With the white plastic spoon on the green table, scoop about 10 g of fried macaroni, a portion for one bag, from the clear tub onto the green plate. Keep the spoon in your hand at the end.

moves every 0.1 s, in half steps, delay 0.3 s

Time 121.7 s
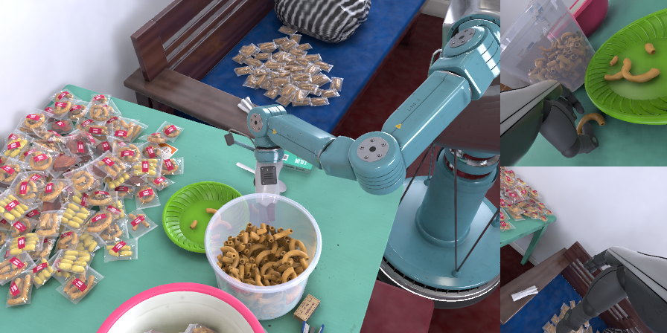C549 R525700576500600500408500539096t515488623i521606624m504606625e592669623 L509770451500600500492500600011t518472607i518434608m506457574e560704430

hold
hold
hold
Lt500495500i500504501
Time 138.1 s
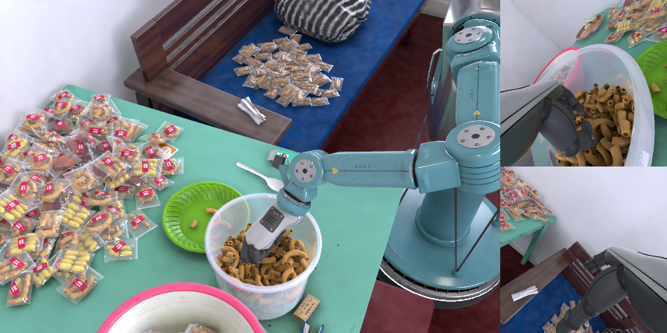C549 R525700576500600500408500539096t515488623i521606624m504606625e592669623 L506748409500600500574500567007t518469606i518438607m506458571e592675408

Li500501500
hold
hold
hold
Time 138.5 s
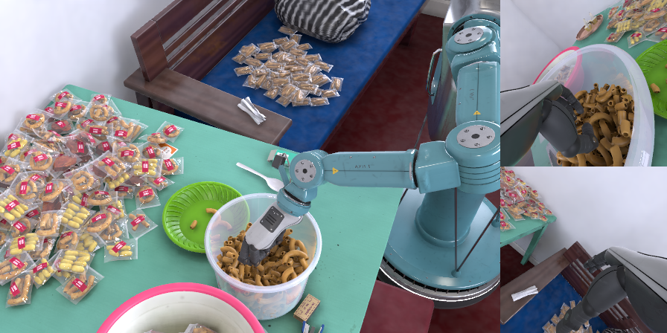C549 R525700576500600500408500539096t515488623i521606624m504606625e592669623 L506748409500600500574500567011t518472606i517434607m506457574e592675408

L500488500
L499452502
L500416506
L500400513
L497406527e507502498
L493428557500498500500
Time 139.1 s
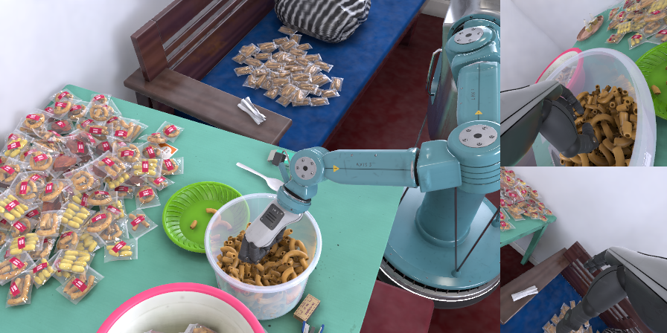C549 R525700576500600500408500539096t515488623i521606624m504606625e592669623 L506744409500600500574500567011t518472606i517435607m506456574e593674408

L488454587500496500500
L484480604
L484498611501496498500
L486506611501494498500
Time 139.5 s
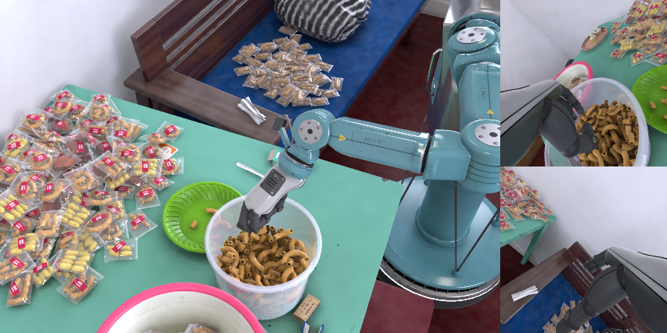C549 R525700576500600500408500539096t515488623i521606624m504606625e592669623 L506725416500600500574500567011t518472606i517435607m506456574e594674407

L485506613500494500500
L483506613500496500500
L484512611500496500500
L485528607500496500500
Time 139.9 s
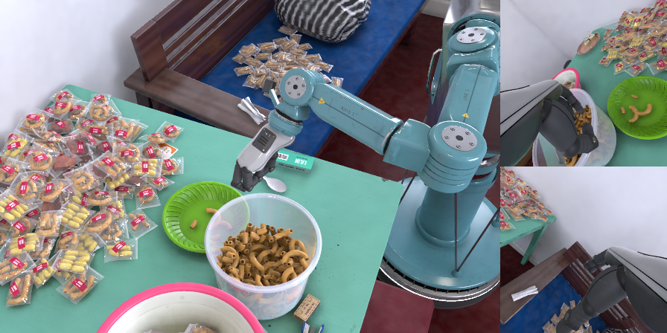C549 R525700576500600500408500539096t515488623i521606624m504606625e592669623 L503723438500600500572500570011t518472606i517435607m506456574e580679412

L487544601500494500500e430534565
L488566587500494500500
L490580575500494500500
L493592565500494500500
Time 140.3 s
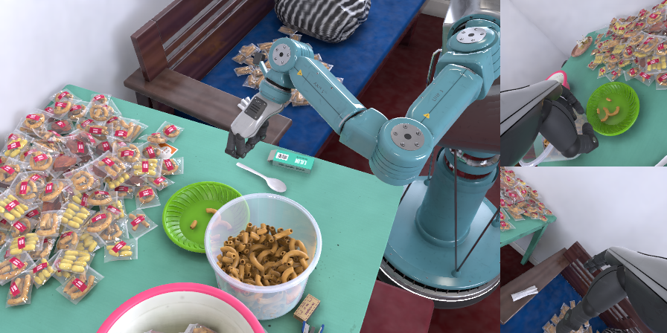C549 R525700576500600500408500539096t515488623i521606624m504606625e592669623 L500725458500600500570500572011t518472606i517435607m506456574e563687423

L493596559500494500500
L492598556500494500500
L494586549500494500500
L499550529
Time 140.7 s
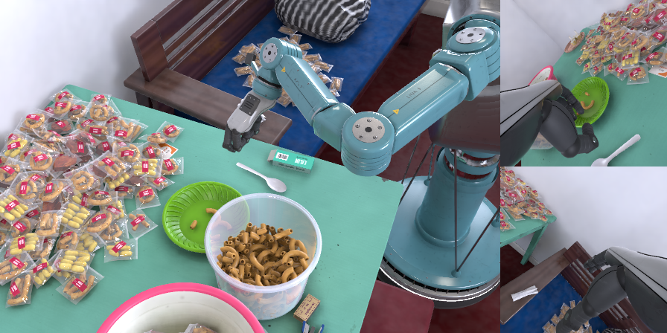C549 R525700576500600500408500539096t515488623i521606624m504606625e592669623 L497742478500600500566500575011t518472606i517435607m506456574e553695435

L499516510
hold
hold
L501526498e500502500
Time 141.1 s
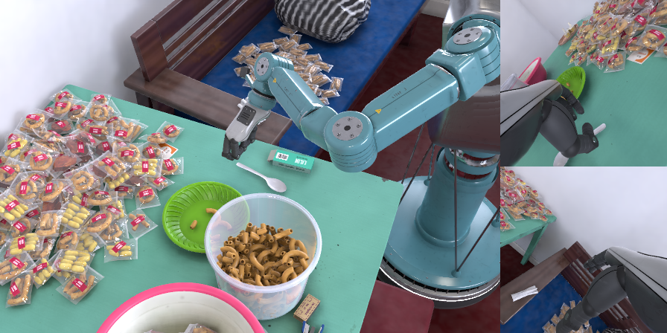C549 R525700576500600500408500539096t515488623i521606624m504606625e592669623 L496759487500600500563500578011t518472606i517435607m506456574e549704445

L501550498
L500556500
L500546500
L500534500
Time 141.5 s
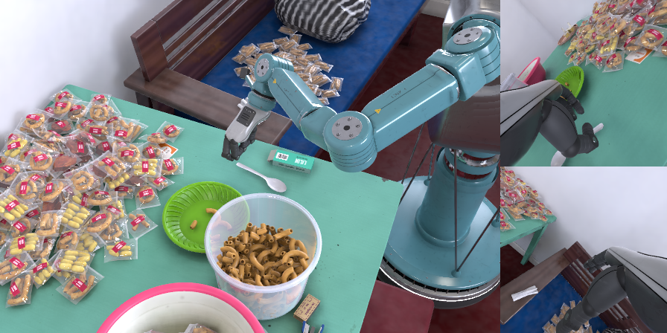C549 R525700576500600500408500539096t515488623i521606624m504606625e592669623 L496761487500600500563500578011t518472606i517435607m506456574e549705445

L500522500
L500512500
hold
Li500500501
